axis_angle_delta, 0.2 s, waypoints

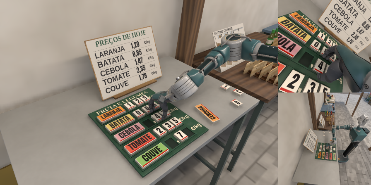R 541 86 928, 1 1 -100, 99 -15 1, 53, tips 15 13 125, 24 81 125, 7 81 125, -10 41 63, -22 40 57. Base. Camera 145 678 1536, 54 -62 -58, -74 -67 3

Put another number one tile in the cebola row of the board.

position: 0.3 -2.4 1.0; rotation: 0.02 0.03 1.00 4.4; thumb: 0.0 0.0 0.0; index: 0.0 -0.1 0.0; middle: 0.0 -0.1 0.0; ring: 0.0 0.0 0.2; little: 0.0 0.0 0.1
base: 0.0 0.0 0.0
